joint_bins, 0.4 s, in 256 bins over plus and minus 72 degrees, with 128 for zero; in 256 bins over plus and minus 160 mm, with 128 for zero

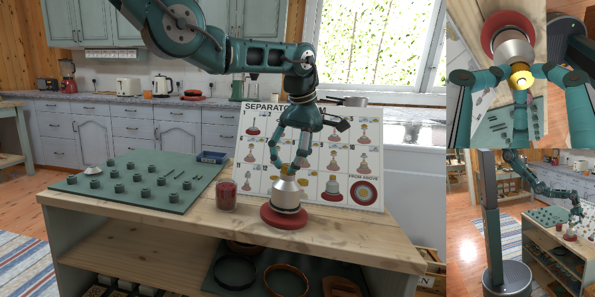R joints 41 40 51 3 -64 172, 474 -356 139, -20 13 -97, -81 53 24, 26, tips 0 -22 151, 19 11 152, -18 10 152. Torso joints 800. Base. Camera -102 -421 340, 89 37 -28, 39 -92 3

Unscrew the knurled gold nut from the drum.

129 130 125 147 122 81 20 128 128 127 128 128 128 128 128 128 128 128 128 128
